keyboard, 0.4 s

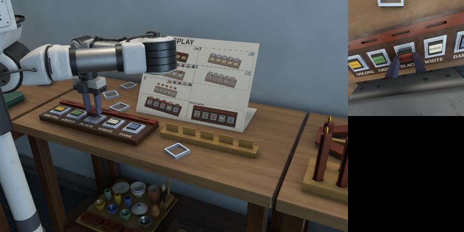R -306 512 1065, 0 100 0, 88 0 -47, 36. Base. Camera 1377, -2 46 89, 100 4 0

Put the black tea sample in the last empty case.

> f15 x9
